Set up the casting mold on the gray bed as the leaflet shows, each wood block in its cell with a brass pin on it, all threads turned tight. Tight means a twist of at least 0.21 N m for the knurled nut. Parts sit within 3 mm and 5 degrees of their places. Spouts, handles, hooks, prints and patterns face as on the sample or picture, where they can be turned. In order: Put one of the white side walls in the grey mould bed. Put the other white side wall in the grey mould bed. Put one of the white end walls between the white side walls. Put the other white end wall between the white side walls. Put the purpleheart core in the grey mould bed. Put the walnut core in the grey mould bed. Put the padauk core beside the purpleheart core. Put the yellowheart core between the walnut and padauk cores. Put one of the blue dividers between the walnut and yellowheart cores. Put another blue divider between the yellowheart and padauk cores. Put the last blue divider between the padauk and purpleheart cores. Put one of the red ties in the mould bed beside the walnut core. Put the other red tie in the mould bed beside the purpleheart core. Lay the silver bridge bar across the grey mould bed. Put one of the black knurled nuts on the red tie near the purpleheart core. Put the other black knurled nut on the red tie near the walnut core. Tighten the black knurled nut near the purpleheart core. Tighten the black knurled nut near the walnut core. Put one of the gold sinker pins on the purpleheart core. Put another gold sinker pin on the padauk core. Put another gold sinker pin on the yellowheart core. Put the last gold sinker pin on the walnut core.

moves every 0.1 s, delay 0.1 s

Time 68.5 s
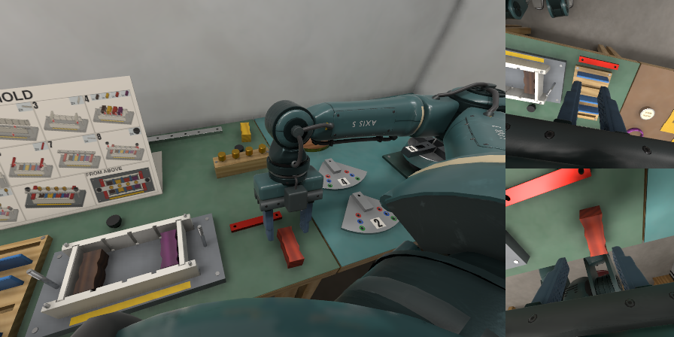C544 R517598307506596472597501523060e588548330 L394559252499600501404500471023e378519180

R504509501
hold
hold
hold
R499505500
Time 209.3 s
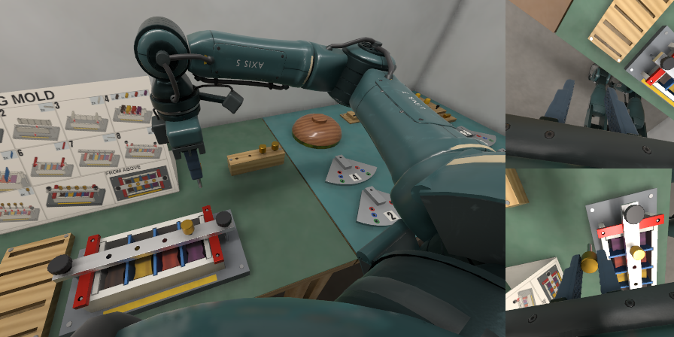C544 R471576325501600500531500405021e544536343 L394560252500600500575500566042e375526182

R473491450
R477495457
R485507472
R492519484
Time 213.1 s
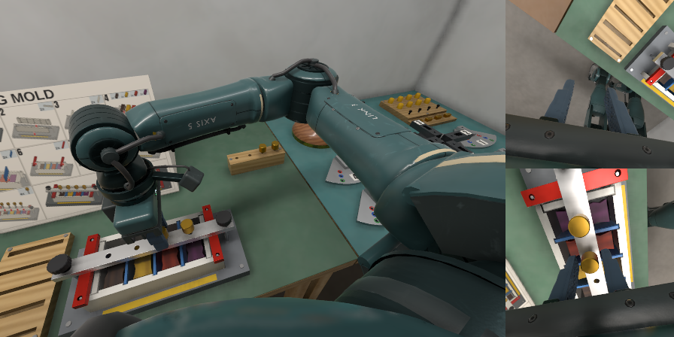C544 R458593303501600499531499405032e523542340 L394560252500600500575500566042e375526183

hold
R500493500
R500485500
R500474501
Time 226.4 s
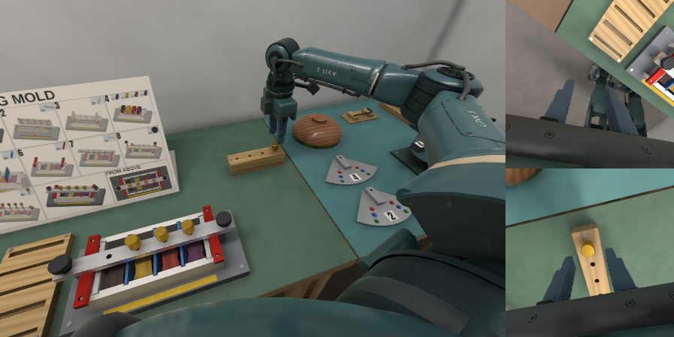C544 R517595382499600499531499405042e577543336 L394560252500600500575500566042e375526182

R499518501501500500500
R499522501
R500520500
R500514500
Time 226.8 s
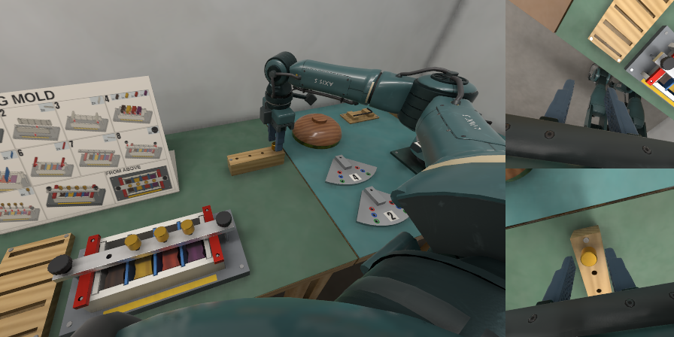C544 R517602382500600500531500405042e576546336 L394560252500600500575500566042e375526182

R500507500
hold
hold
R500499500500500500460
R500499500500500500460
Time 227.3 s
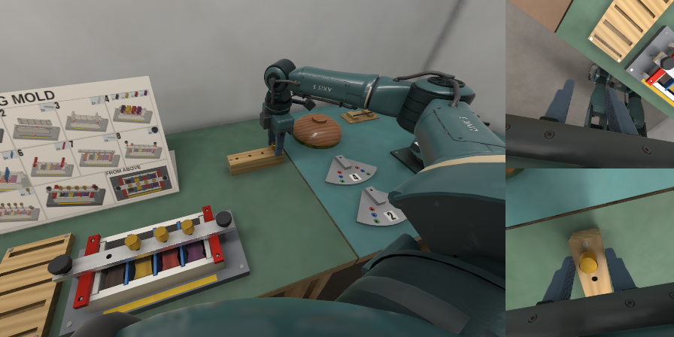C544 R517605382500600500531500405042e576547336 L394560252500600500575500566042e375526182

R500500500500500500463
hold
hold
hold
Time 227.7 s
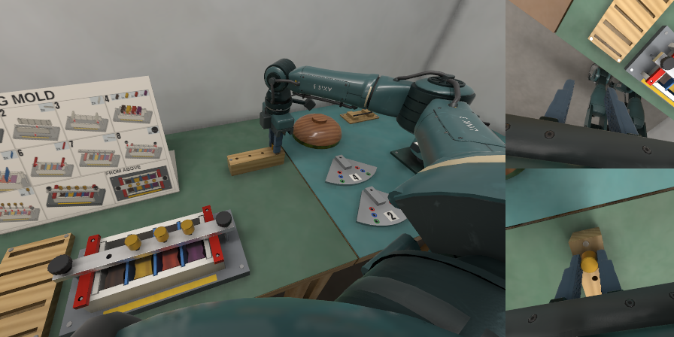C544 R517605382500600500531500405021e576547336 L394560252500600500575500566042e375526182

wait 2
R500493500
R500484500
R500468500e502486500
R499458499
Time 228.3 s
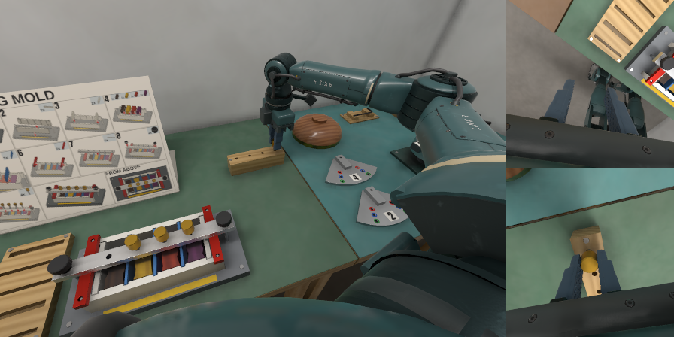C544 R517600382500600500531500405021e576546336 L394560252500600500575500566042e375526182

R495459495
R488468487
R476479475
R466487464500501500500
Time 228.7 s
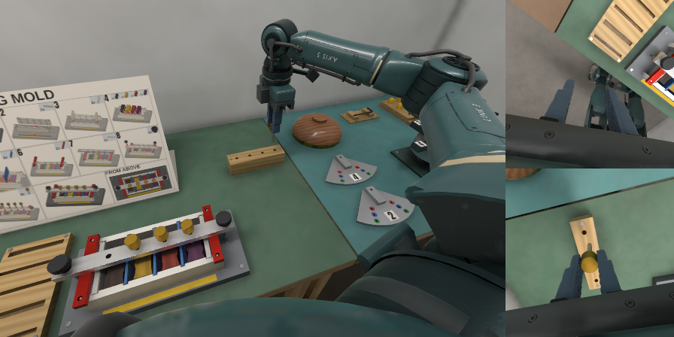C544 R513584378499600500531500405021e576540337 L394560252500600500575500566042e375526182

R460490457
R458490454
R457490453
R457490453e467494508
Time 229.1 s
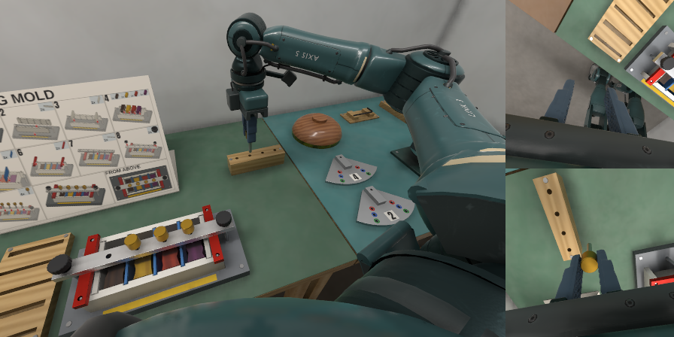C544 R498580362500600500531500405021e568538339 L394560252500600500575500566042e375526183

R456490453e464491507
R457491454
R458491454
R458490454
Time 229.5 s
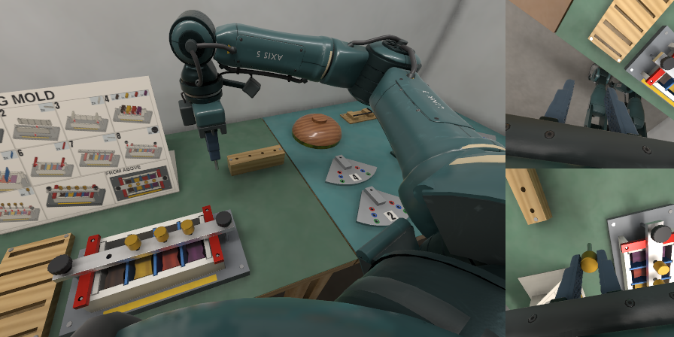C544 R477576339500600500531500405021e553536343 L394560252500600500575500566042e375526182

R457489453
R457490454
R456490453
R458490454500500501500
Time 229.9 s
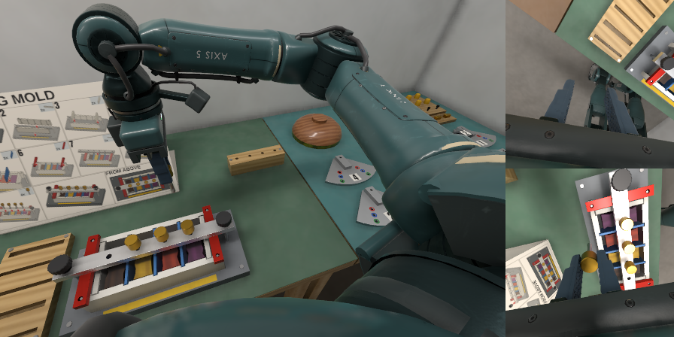C544 R461572321500600500531500405021e531532341 L394560252500600500575500566042e375526182

R459490455
R460492457
R468498465
R477506475
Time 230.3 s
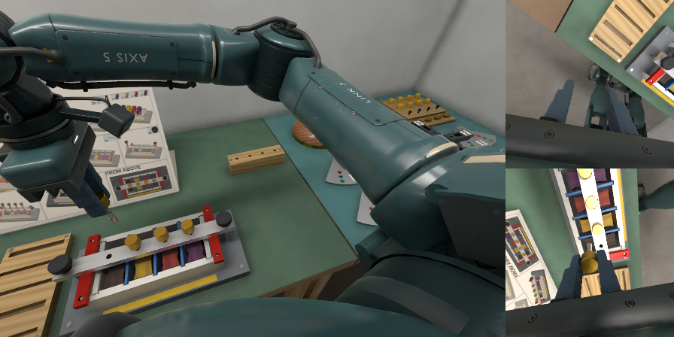C544 R441568300500600500531500405021e509528333 L394560252500600500575500566042e375526183

R488520487
R495531495
R499530499
R500521500
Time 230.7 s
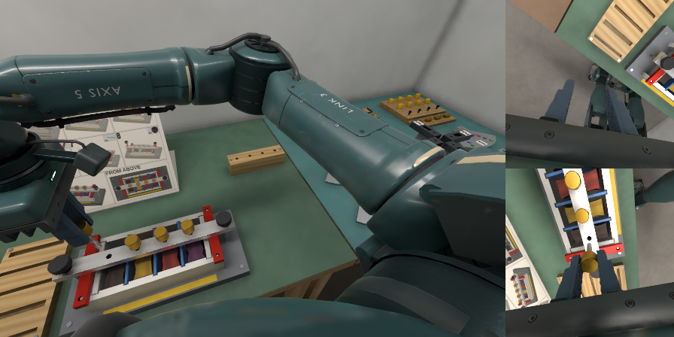C544 R436578295500600500531500405021e502531329 L394560252500600500575500566042e375526182

R501510500
hold
R500500501
hold
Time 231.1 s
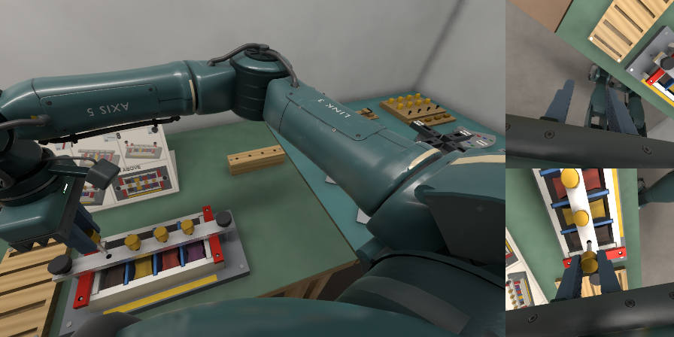C544 R436582295500600500531500405021e502534329 L394560252500600500575500566042e375526182

hold
R499502500
R497505500500499499500
R498506500
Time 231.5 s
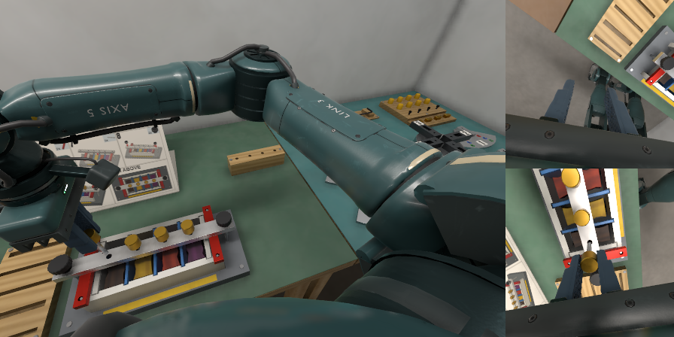C544 R435582295500600500531500405021e502534329 L394560252500600500575500566042e375526182

R501505500
R503504500
R502505500
R500506500
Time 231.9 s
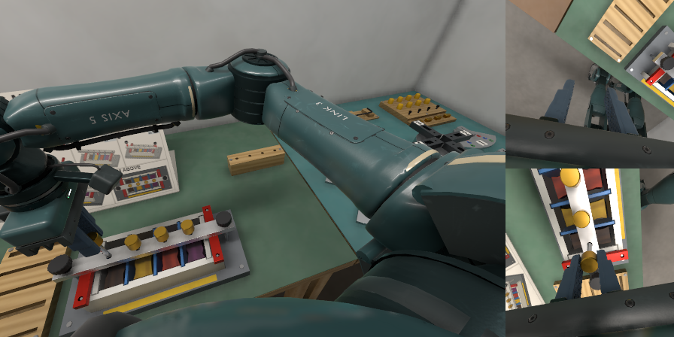C544 R436585295501600500531500405021e501536329 L394560252500600500575500566042e375526182

R499506500
hold
R500501500
hold
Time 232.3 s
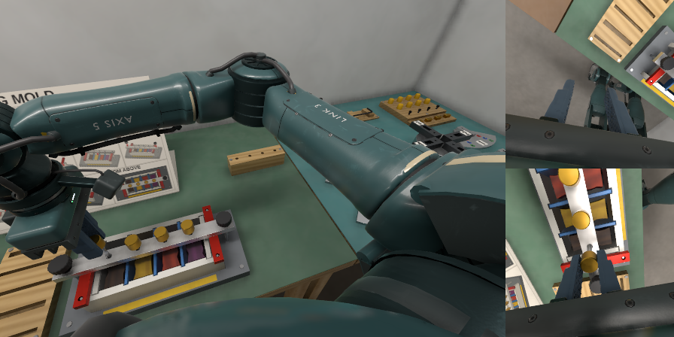C544 R436587295501600500531500405021e501537329 L394560252500600500575500566042e375526182

hold
R500507500
R500515500
R500516500
R500512500
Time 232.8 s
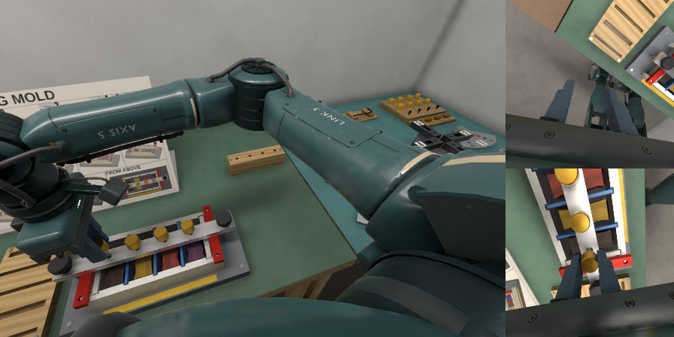C544 R436591295501600500531500405021e502538329 L394560252500600500575500566042e375526182

hold
R500502500500500500511
hold
hold
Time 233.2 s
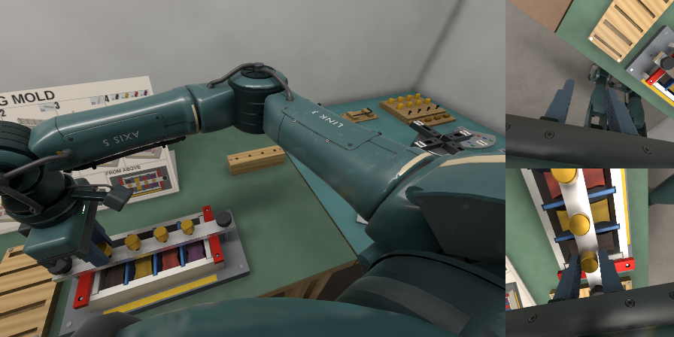C544 R436593295500600500531500405028e502540329 L394560252500600500575500566042e375526182

hold
hold
hold
hold
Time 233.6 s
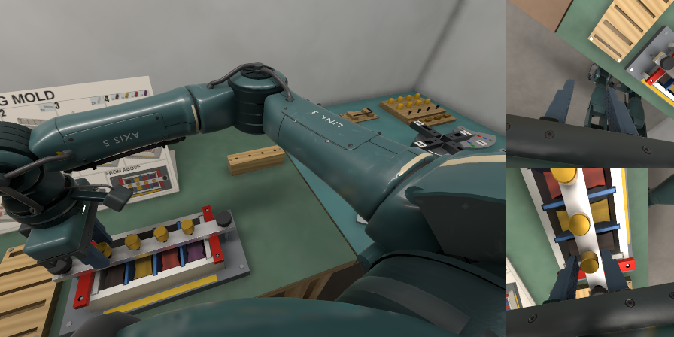C544 R436593295501600500531500405032e502540329 L394560252500600500575500566042e375526182

R500493500
R501483500
R506468502
R514457505
